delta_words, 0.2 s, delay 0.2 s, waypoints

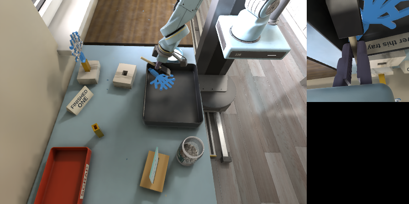R 25 552 516, -27 96 5, -15 1 -99, 9. Base. Camera 614, 1 86 51, 100 -1 0

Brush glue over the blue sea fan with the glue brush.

R left 9 near 2 ccw 5 tipleft 1 close 9
